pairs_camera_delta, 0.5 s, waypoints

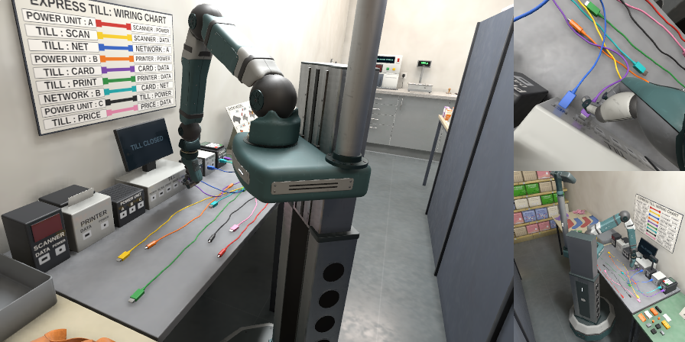R -284 51 1229, -62 54 58, 62 78 -6, 0, tips 50 53 112, 20 44 120, 5 37 70. Base. Camera 1343, 5 -93 -36

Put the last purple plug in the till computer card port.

position x=-3 y=-1 z=+0 thumb thumb_x=-5 thumb_y=+1 thumb_z=+1 index index_x=+1 index_y=+1 index_z=+0 middle middle_x=+0 middle_y=+1 middle_z=+0 | base forward=+0 left=+0 turn_left=+0.0
